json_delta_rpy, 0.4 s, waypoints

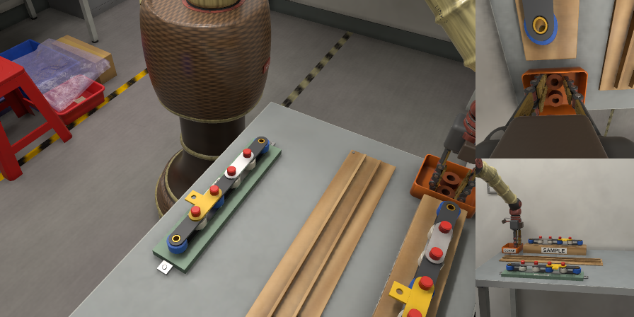R 729 -350 811, 0 0 -100, -98 19 0, 36. Base. Camera 531 -1027 1481, -27 64 -72, 93 37 -1

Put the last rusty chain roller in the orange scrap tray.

{"arm": {"position": {"x": -0.6, "y": 1.2, "z": -3.8}, "rotation": {"roll": 0.0, "pitch": -0.1, "yaw": 0.0}, "grip": 0.39}}
